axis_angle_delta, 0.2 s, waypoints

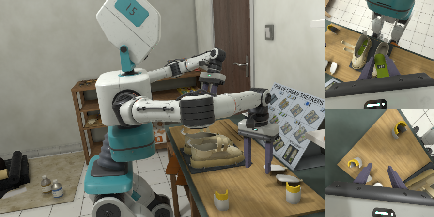R 481 -317 116, -1 0 -100, -64 77 1, 62. L 408 95 236, -37 -22 -90, -51 86 0, 41. Base. Camera 83 -1161 635, 9 95 -29, 99 -12 -10

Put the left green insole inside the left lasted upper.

right position: 4.9 -3.5 -0.3; rotation: -0.05 -0.13 0.99 5.6
left position: -5.0 -1.1 2.4; rotation: -0.16 0.41 -0.90 16.1; gripper: 4.0
base: 0.0 0.0 0.0
